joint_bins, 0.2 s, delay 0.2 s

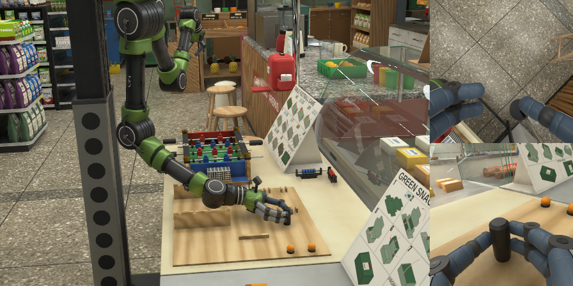R joints 34 -14 80 107 -36 -20, 497 -446 840, 75 -63 -21, -64 -77 1, 16, tips 0 -18 145, 12 15 146, -12 15 146. L joints 65 27 120 2 -103 150, 266 706 1168, -22 26 -94, 76 65 0, 36, tips 0 27 129, 12 -26 130, -12 -26 131. Torso joints 688. Base. Camera 190 -1918 1559, 6 95 -31, 100 -8 -4

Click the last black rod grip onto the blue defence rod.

126 120 157 80 109 195 3 128 128 128 128 128 128 128 128 128 128 128 128 128 128 128 72 128 128 128 128 128 128 128 128 128 128 128 128 128
